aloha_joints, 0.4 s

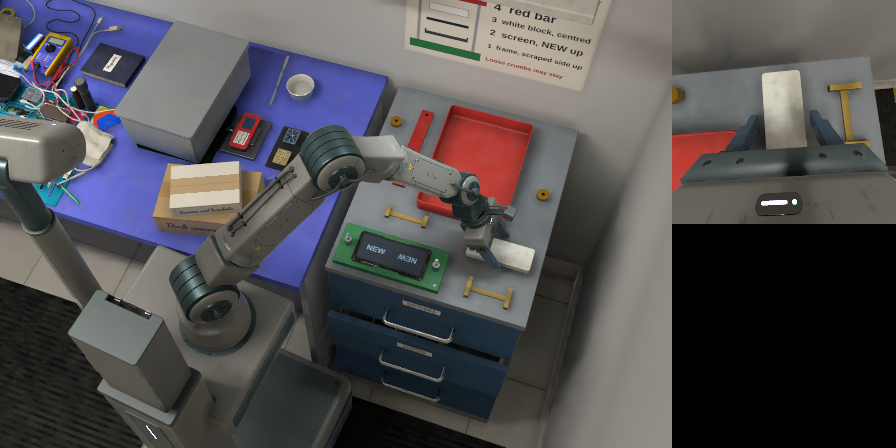R joints 37 45 -7 93 -39 25 -103, 485 -483 35, 5 -50 -87, -100 -10 0, 74. Torso joints 427. Base. Camera -461 -603 1689, 44 25 -86, 43 -90 -4
[0.647, 0.782, -0.122, 1.628, -0.675, 0.429, -1.806, 0.67, 0.427, 0.000, 0.000, 0.000]

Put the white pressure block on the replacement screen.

[0.649, 0.792, -0.125, 1.622, -0.677, 0.421, -1.803, 0.67, 0.427, 0.000, 0.000, 0.000]
